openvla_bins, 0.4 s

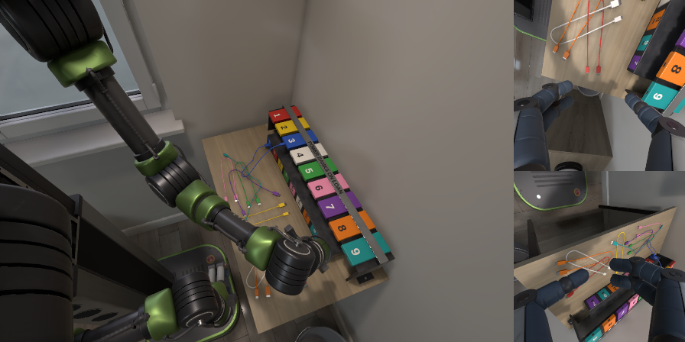R -87 305 682, 5 -1 100, -27 -96 0, 25, tips 0 -22 130, 12 21 130, -12 21 130. L 133 247 647, 7 51 85, 82 -52 24, 72, tips 0 45 146, 12 -44 147, -12 -44 146. Base. Camera 910, 1 -58 -82

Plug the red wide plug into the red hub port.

127 124 130 127 128 128 52 128 128 128 128 128 128 128 128 128 127 124 130 127 128 128 146 128 128 128 128 128 128 128 128 128 128 130 128
